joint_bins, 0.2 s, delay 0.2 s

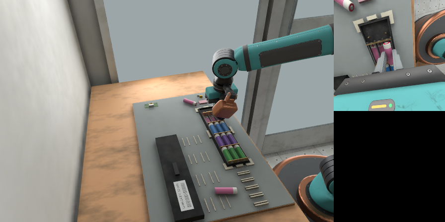R joints 43 -7 114 -5 71 -112, 428 -367 49, -3 -8 -100, -94 34 0, 18. Camera 993 235 648, -39 -71 -58, -86 51 -6

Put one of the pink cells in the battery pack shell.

129 129 128 130 129 127 34
